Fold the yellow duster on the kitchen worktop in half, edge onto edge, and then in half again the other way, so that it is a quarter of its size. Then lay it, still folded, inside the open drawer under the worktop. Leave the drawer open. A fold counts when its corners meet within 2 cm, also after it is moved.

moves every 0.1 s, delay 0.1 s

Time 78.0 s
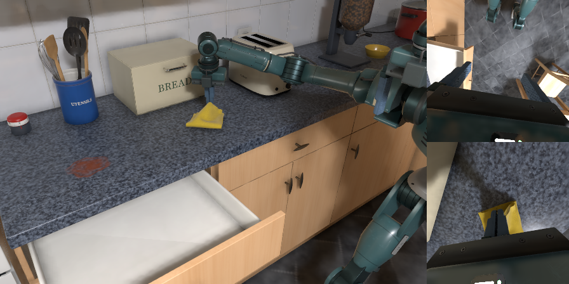C532 R497637530503599514598500481002e567606527 L587579387500600500557500418110e649538348

hold
hold
hold
R495498498500495500500
R489497495499490500500
R486498493501490499500
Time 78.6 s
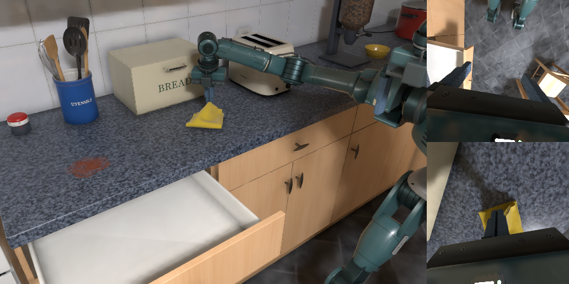C532 R496637530502599514599500483002e566607526 L587579387500600500557500418110e649538348

R486500494503492499500
R486502494505495500500
R488503495505497500500
R493502497504498500500
hold
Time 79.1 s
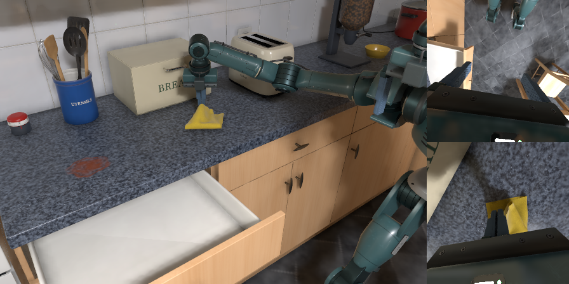C532 R489637526501598519600500496002e559609517 L587579387500600500557500418110e649538348

R500500500
hold
R500501500
R501505502498501500500
R502509504497503500500
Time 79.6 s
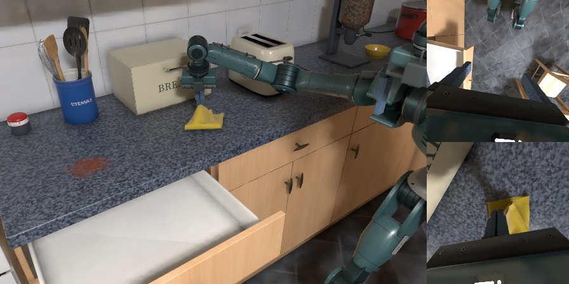C532 R488637526501598521600500497002e559609517 L587579387500600500557500418110e649538348

R504510505496504500500
R506508505497505500500
R508506506497506501500
R509505505498506501500
R509504505498506500500
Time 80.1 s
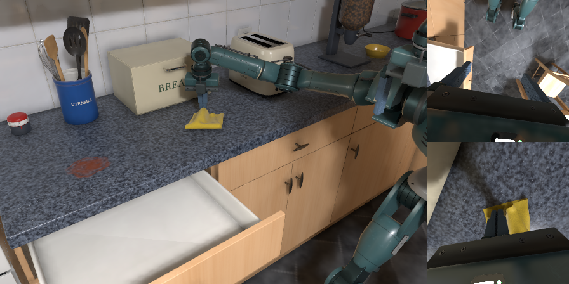C532 R491642529502599515599500488002e562610521 L587579387500600500557500418110e649538348

R509504505499507500500
R510504504500507500500
R510503502500506500500
R506501501
R502500501500501500500
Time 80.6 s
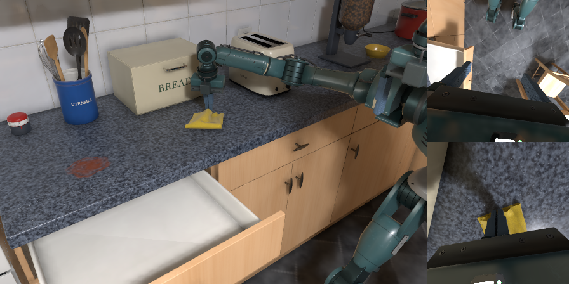C532 R496644531503599513597500477002e568608527 L587579387500600500557500418110e649538348

R500500500
hold
hold
R500502501
R499504502
R499505502
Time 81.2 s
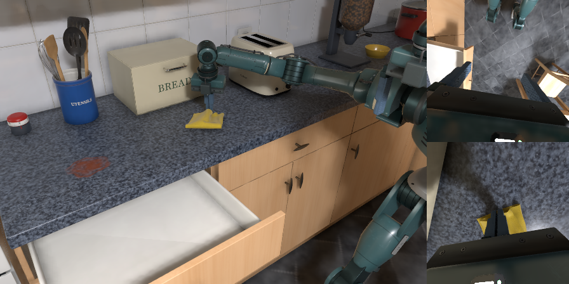C532 R497645531503599513597500476002e568607527 L587579387500600500557500418110e649538348

R500506502
R500505501
R500503500
R500504500
R500504500
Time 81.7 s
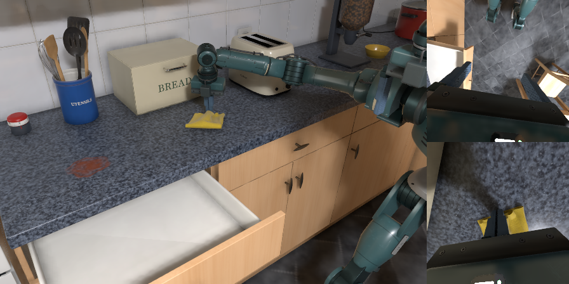C532 R496647532503599513597500476002e568607528 L587579387500600500557500418110e649538348

R500503500
R499503500
R499504500
R500500500
hold
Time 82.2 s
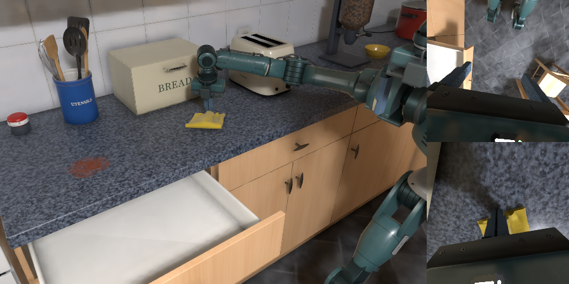C532 R496648532503599513597500476002e569608528 L587579387500600500557500418110e649538348

hold
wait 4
R500501500
R500502500500500500510
R501502500500500500506
R502502500500500500510
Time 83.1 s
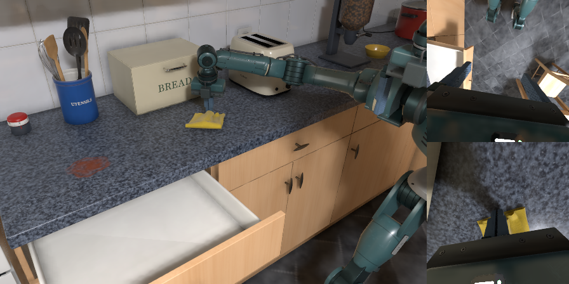C532 R496648532503599513597500476007e569607528 L587579387500600500557500418110e649538348

R503501499
R503501499500500500511
R502501499
R502501499500500499505
R503501499
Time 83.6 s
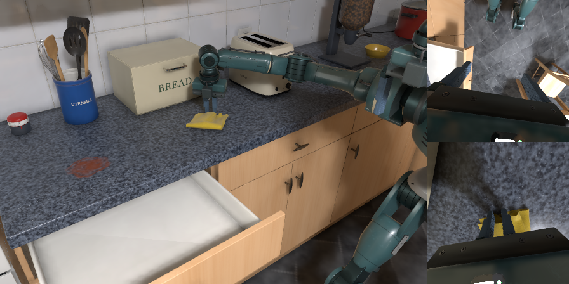C532 R498648532503599513597500476021e570605530 L587579387500600500557500418110e649538348

R503501499500500500504
hold
R502501500
hold
hold
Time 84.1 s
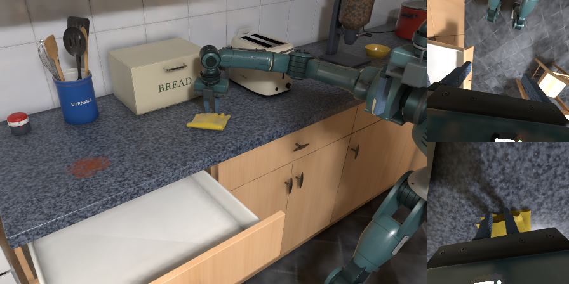C532 R499648531503599513597500476026e572603531 L587579387500600500557500418110e649538348

hold
R500493500
R500485500
R499480498
R498480495
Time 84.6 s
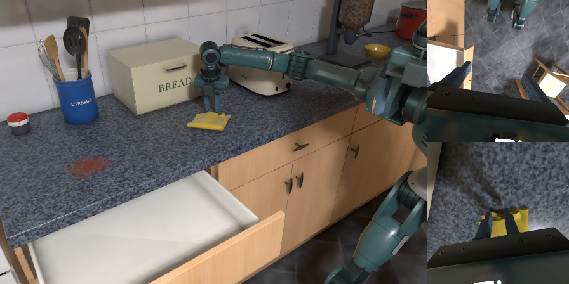C532 R499643531503599513597500476026e571604530 L587579387500600500557500418110e649538348

R499487496
hold
hold
hold
R507501497497495501497
R514501491493491502500e529445521
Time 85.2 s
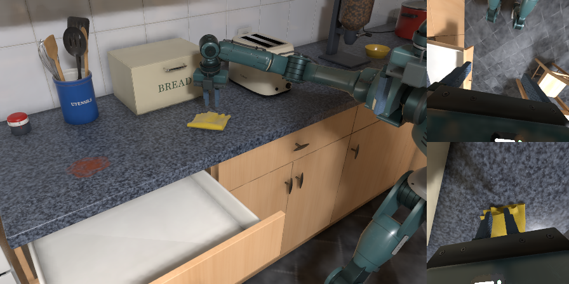C532 R499640530503599513597500476026e569606529 L587579387500600500557500418110e649538348

R518503487492491502500e530440515
R519509489492493502500e524459509
R514513493493495501500e515478505
R506514498e506494502
R501512500499499500500
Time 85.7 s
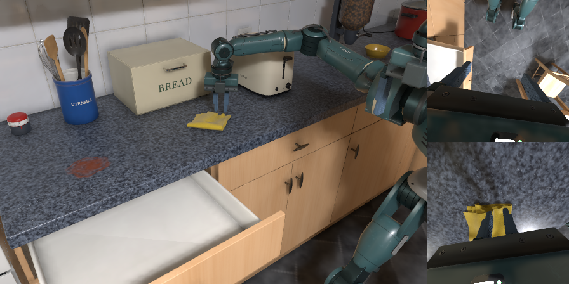C532 R507644525500600501599500490023e582583536 L587579387500600500557500418110e649538348

R500510500
R500506500
hold
R500500500500500500497
R500500500500500500509
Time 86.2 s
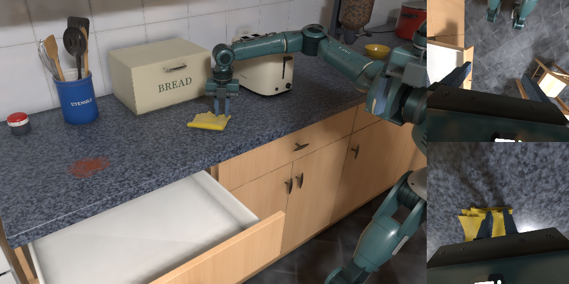C532 R508648525500600500600500491023e582584536 L587579387500600500557500418110e649538348

hold
hold
R500500500500500500494
R501500500
R502500500500500500490
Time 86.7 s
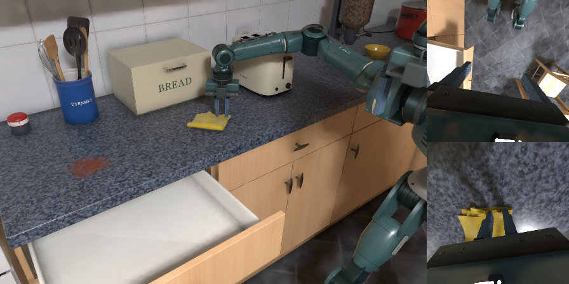C532 R508648525500600500600500491017e582584536 L587579387500600500557500418110e649538348

R502500500
R502500500500500500495
R502500500
R502500500500500500495
R502500499
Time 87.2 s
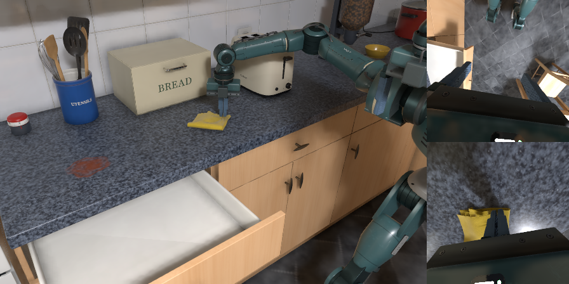C532 R509648526500600500600500491002e583583536 L587579387500600500557500418110e649538348

R502500499
hold
hold
hold
R500494499
R500487498
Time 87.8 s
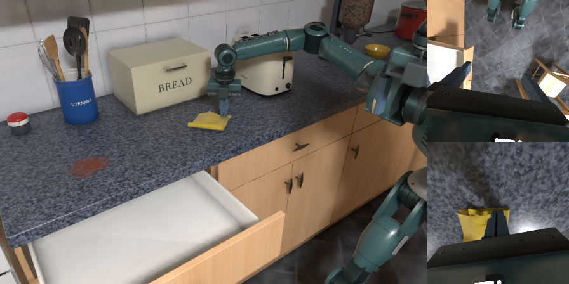C532 R509648525500600500600500491002e583582536 L587579387500600500557500418110e649538348

R498484497500498500500
R497485496500495500500
R496488494500491499500
R495490494500489499500
R496494496500493500500
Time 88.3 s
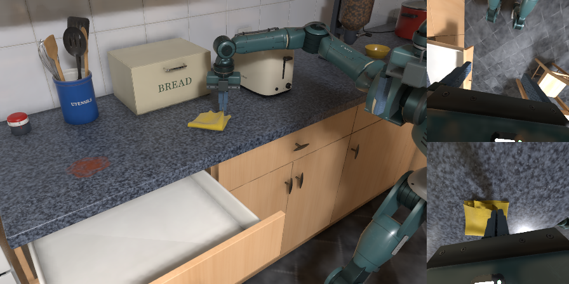C532 R508641523500600500600500498002e583582536 L587579387500600500557500418110e649538348

hold
hold
hold
R495497495500492500500
R490494490501485500500
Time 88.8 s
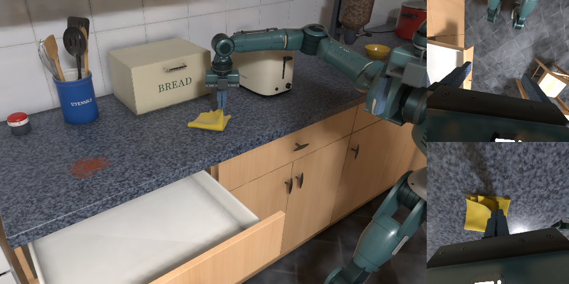C532 R507639522500600500600500506002e582583536 L587579387500600500557500418110e649538348

R489493488501483500500
R490494488500483501500
R491494489500482501500e484534494
R491495489501483501500e481545489
R491496488501483500500e480541484
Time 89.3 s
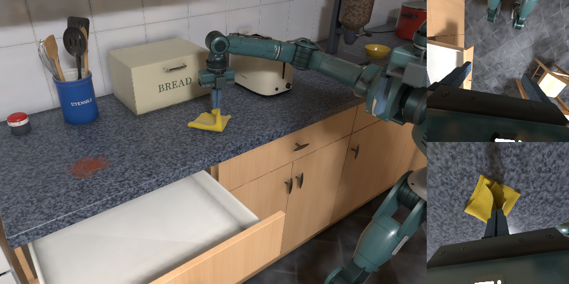C532 R502635516498600500593501538002e575595533 L587579387500600500557500418110e649538348

R492496488501483500500
R492495487501483501500
R493496487501483501500e491504491
R493498487500483500500e494500493
R494499487500483500500e492498493
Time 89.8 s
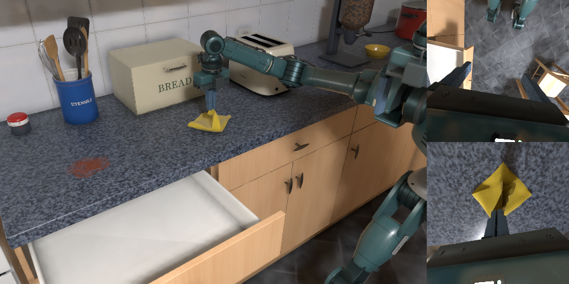C532 R497632509497600502576501565002e566608525 L587579387500600500557500418110e649538348

R494500487500483500500
R494500487500483500500
R495501487500483500500e496499495
R496501487501483500500
R496501487501483500500
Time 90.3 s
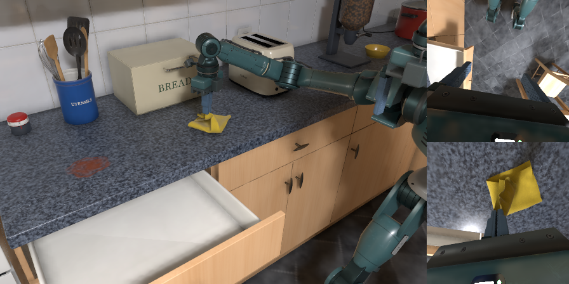C532 R494632502497600501551501586002e562608521 L587579387500600500557500418110e649538348

R496502486500484500500
R498501492500490500500
hold
hold
hold
R497504493499492498500e497498496
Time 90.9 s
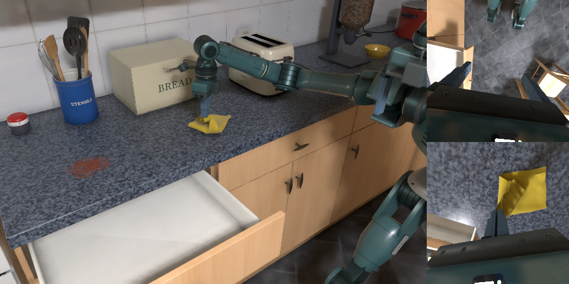C532 R493633497496600501534500594002e560609519 L587579387500600500557500418110e649538348

R494508485499485497500e493497491
R494511482500482498500e492500490
R497512482500482499500e494501493
R501513480500482499500e498500497
R504514479500483500500
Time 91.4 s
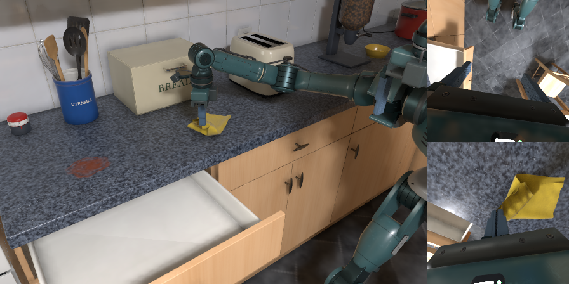C532 R491637490500600500509500600002e558608515 L587579387500600500557500418110e649538348

R507515480500485500500
R508515482500487500500
R508514485499489500500
R508512488499492500500
R505507493500496499500
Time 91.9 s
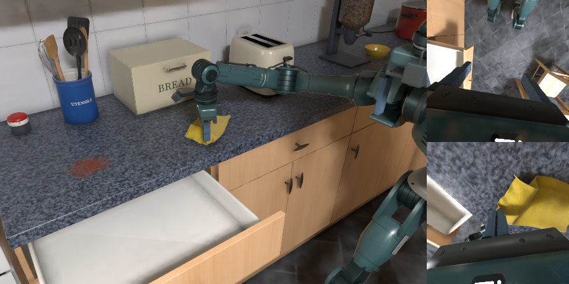C532 R495645480500600500482500598002e558610516 L587579387500600500557500418110e649538348

hold
R500500500500500500500
hold
hold
hold
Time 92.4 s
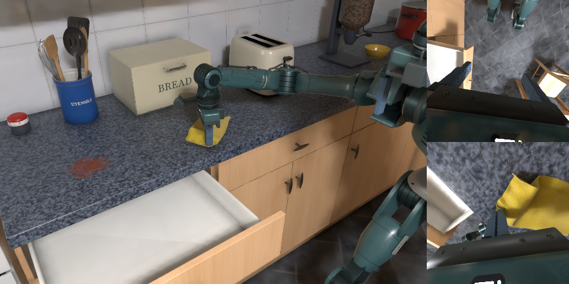C532 R496647478500600500479500598002e559611516 L587579387500600500557500418110e649538347

R500500500500500500522
R500497500500500500526
R500489500
R499481501500501500521
R497482506500506500500
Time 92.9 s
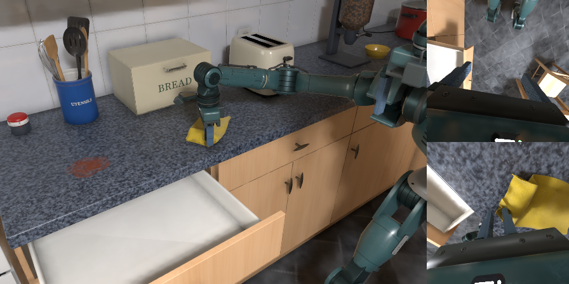C532 R496645478500600500479500598025e558610516 L587579387500600500557500418110e649538347

R495489512500512500508
R493495516500515500500
R492497517500516500504
R492498517500516500500
R493499517500516500504
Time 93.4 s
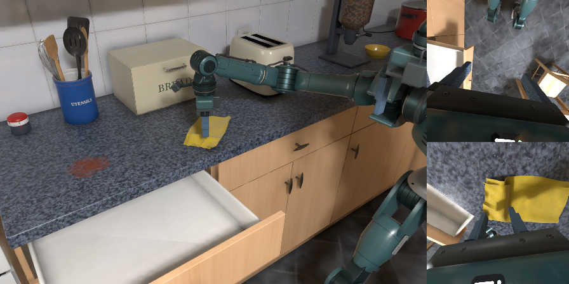C532 R493639484500600500500500600046e557609515 L587579387500600500557500418110e649538347

R493500517500517501500
R493500516500516501500
R496500510500509500500
hold
hold
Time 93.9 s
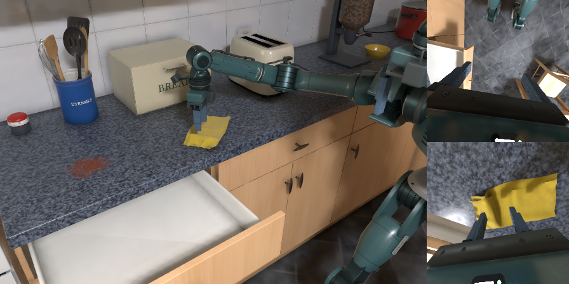C532 R490639492500600499526501596050e558608515 L587579387500600500557500418110e649538347

R496508491501501500504
R492516485501502500500
R494520488
R498518496500501500500
R500511500
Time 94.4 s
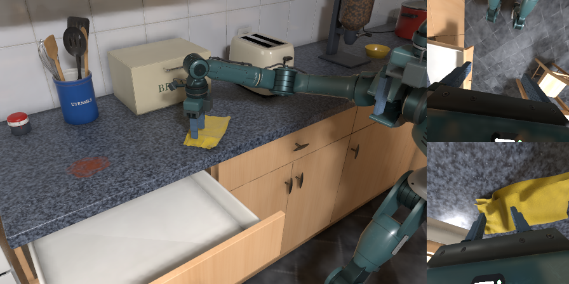C532 R488645488500600500528500596054e556611512 L587579387500600500557500418110e649538347

hold
hold
hold
R500500500
R500502500
R500503500
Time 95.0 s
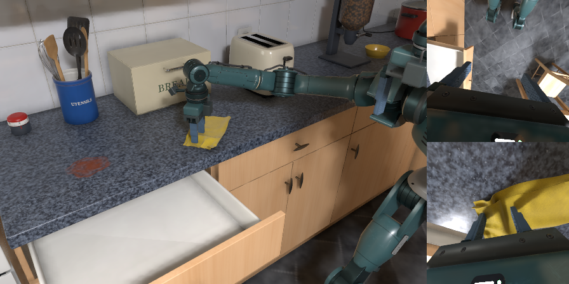C532 R488647488500600500529500596054e556611513 L587579387500600500557500418110e649538347

R500504500
R500504500
R500504500
R500504500
R500500500
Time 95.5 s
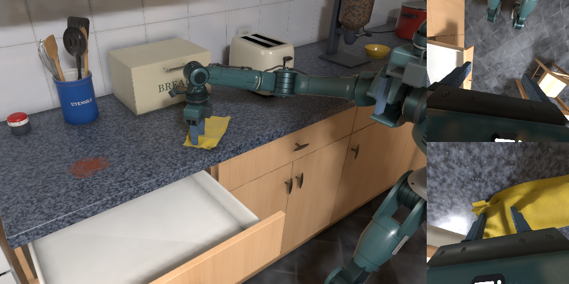C532 R488649488500600500529500596054e557612513 L587579387500600500557500418110e649538347

hold
hold
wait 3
R500501500
R500501500501500500506
hold
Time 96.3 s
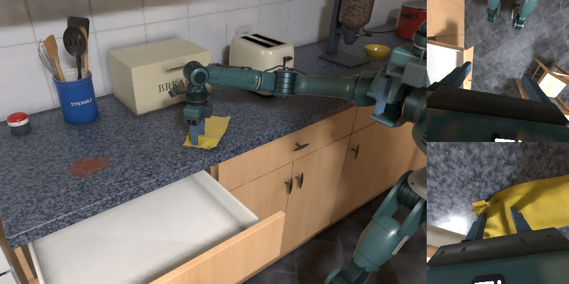C532 R488649488500600500529500596054e557612513 L587579387500600500557500418110e649538347

R500501501500500500509
hold
R501501501500500500506
R501501502
R500501502500500500506
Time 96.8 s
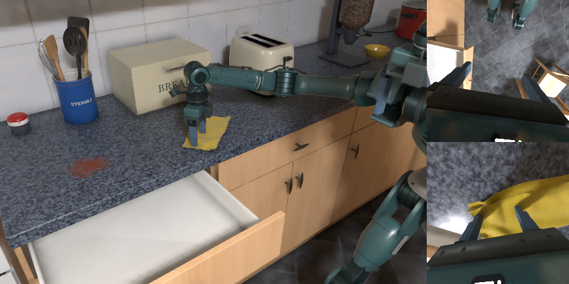C532 R488649488500600500529500596071e557612513 L587579387500600500557500418110e649538347

hold
R500501501
hold
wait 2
R500489499501505499495
R499479497501511499490
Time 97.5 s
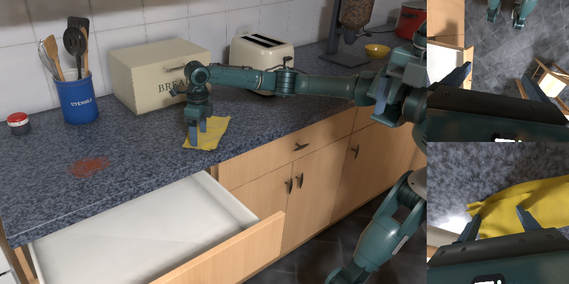C532 R488648489500600500530500596077e557611514 L587579387500600500557500418110e649538347

R499481492500521500487
R498489490500530500480
R498495489500534500500
R498497489500534500485
R498498490500534500500
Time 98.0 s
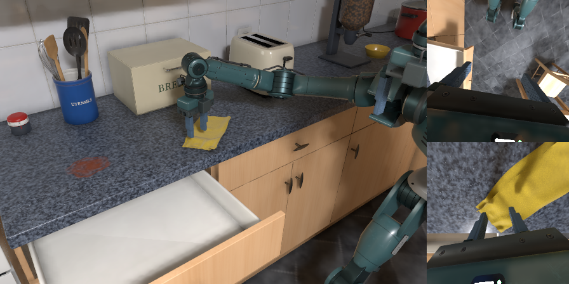C532 R487641484500600500571500571043e554611509 L587579387500600500557500418110e649538347

R498499490500535500488
R498501490500535500500
R499502491500535500490
R499503492500535500500e497498497
R499505492500535500494e499498499
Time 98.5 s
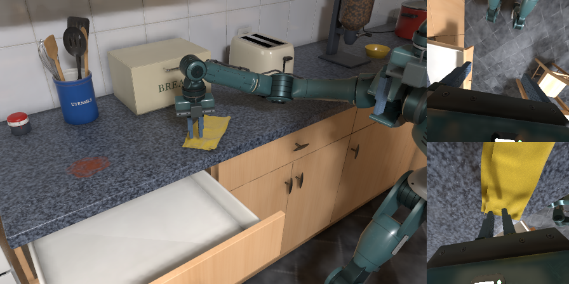C532 R486641479500600500599500513017e552612505 L587579387500600500557500418110e649538348

R499510495500530500500e501503500
R500515497500522500500e501505501
R500510499500513500500
hold
hold
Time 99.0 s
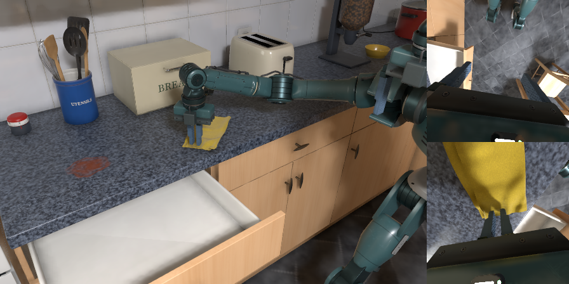C532 R486646477500600500596500471012e552613505 L587579387500600500557500418110e649538347

R500500501
R499503500
R499505499500499501500
R499506499501499502500
R500504500
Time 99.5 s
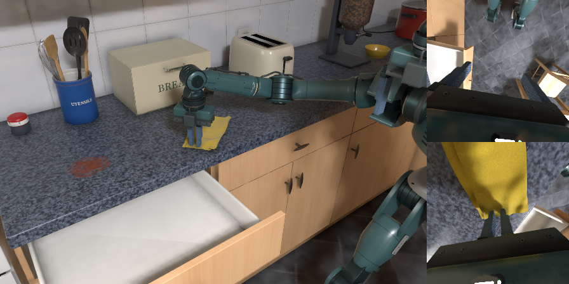C532 R486647477499600500596501472012e553614505 L587579387500600500557500418110e649538347

R500504500500500501500
R500504500
R500503500
R500500500
hold
hold
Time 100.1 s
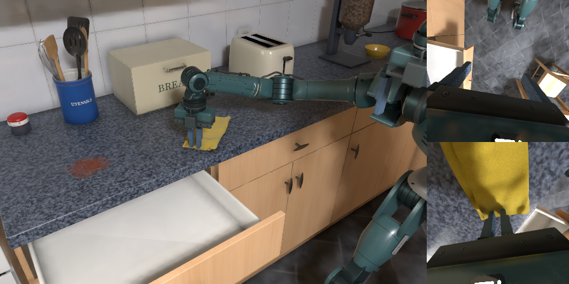C532 R486648477498600500596502472012e553614506 L587579387500600500557500418110e649538347

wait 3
R500501500
R500502500
hold
hold
R499502500500500500505
R498502501
R497502501500501499506
R497503501
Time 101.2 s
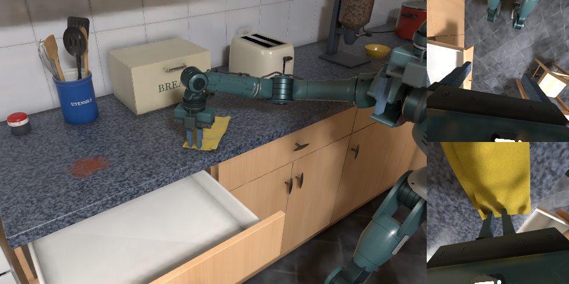C532 R485648477498600500596502472017e553614506 L587579387500600500557500418110e649538347

R497503501500500499505
R497503501
hold
R498503500500500499500
hold
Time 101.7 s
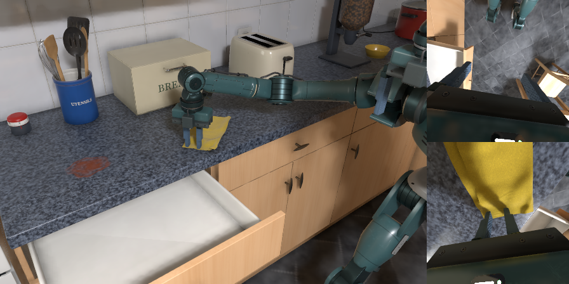C532 R484648477499600500596501471026e552614504 L587579387500600500557500418110e649538347

hold
R499503501500500500507
R498503501
R497503501500500500508
R496503502
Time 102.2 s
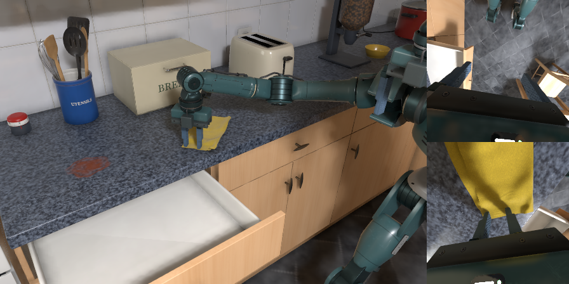C532 R484648477500600500596500472033e552614503 L587579387500600500557500418110e649538347

hold
hold
hold
hold
R500493500
R501485500
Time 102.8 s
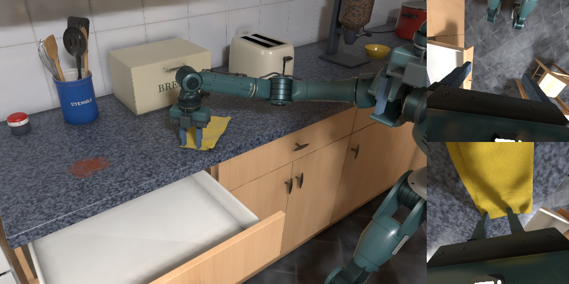C532 R483648478500600500596500472038e551614503 L587579387500600500557500418110e649538347

R505480498
R509480497
R507487498
hold
R500500500
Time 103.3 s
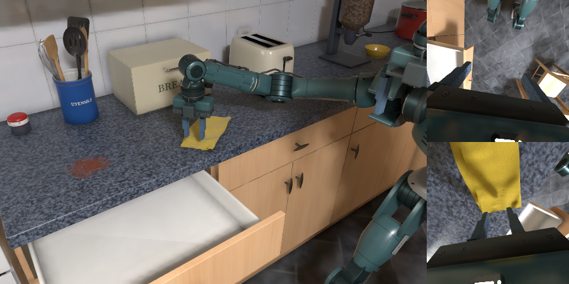C532 R485640477500600500596500472038e551611504 L587579387500600500557500418110e649538347

hold
R500500499500498500497
R503499498500485500497
R506498498501472500500
R507498499501466500500
R506498498500465499500
